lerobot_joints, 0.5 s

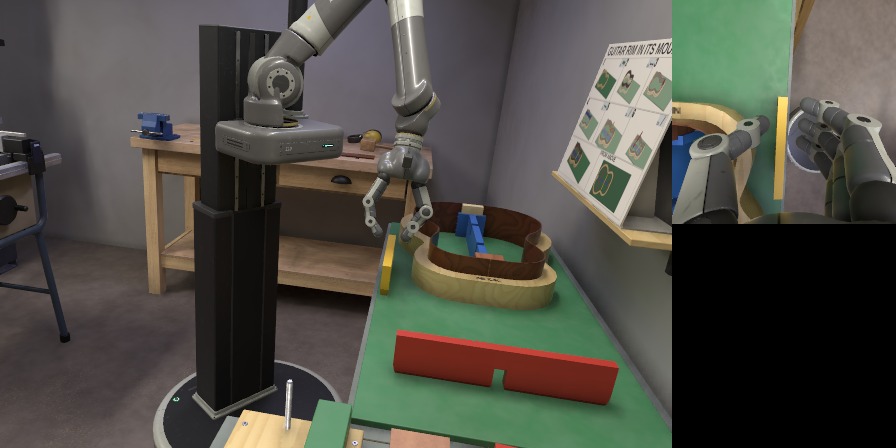R joints -66 36 -53 135 18 23 133, 457 30 999, 16 -31 -94, -79 -62 7, 38, tips 0 -32 176, 30 29 178, 0 30 178, -30 29 178. Torso joints 884. Base. Camera 1114 -776 1346, -68 66 -32, 68 73 7
{"j1.pos": -66.1, "j2.pos": 35.9, "j3.pos": -53.1, "j4.pos": 135.2, "j5.pos": 18.2, "j6.pos": 23.0, "j7.pos": 132.7, "grip.pos": 25, "thumb_x.pos": 0.0, "thumb_y.pos": -31.7, "thumb_z.pos": 175.7, "index_x.pos": 30.3, "index_y.pos": 29.3, "index_z.pos": 178.0, "middle_x.pos": 0.0, "middle_y.pos": 29.8, "middle_z.pos": 178.1, "ring_x.pos": -30.3, "ring_y.pos": 29.3, "ring_z.pos": 178.0, "t1.pos": 884.4, "forward.pos": 0.0, "left.pos": 0.0, "turn_left.pos": 0.0}

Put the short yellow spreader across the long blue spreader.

{"j1.pos": -62.6, "j2.pos": 37.8, "j3.pos": -48.8, "j4.pos": 135.1, "j5.pos": 21.3, "j6.pos": 19.6, "j7.pos": 132.3, "grip.pos": 19, "thumb_x.pos": 0.0, "thumb_y.pos": -27.7, "thumb_z.pos": 175.7, "index_x.pos": 30.3, "index_y.pos": 24.8, "index_z.pos": 178.0, "middle_x.pos": 0.0, "middle_y.pos": 25.3, "middle_z.pos": 178.1, "ring_x.pos": -30.3, "ring_y.pos": 24.8, "ring_z.pos": 178.0, "t1.pos": 884.4, "forward.pos": 0.0, "left.pos": 0.0, "turn_left.pos": 0.0}
